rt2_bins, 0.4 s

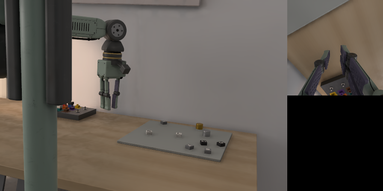R 735 45 802, 0 1 -100, -87 49 0, 25. Base. Camera -241 -390 1027, 94 30 -18, 32 -95 6

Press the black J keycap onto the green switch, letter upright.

0 113 44 128 129 128 83 201 128 128 128
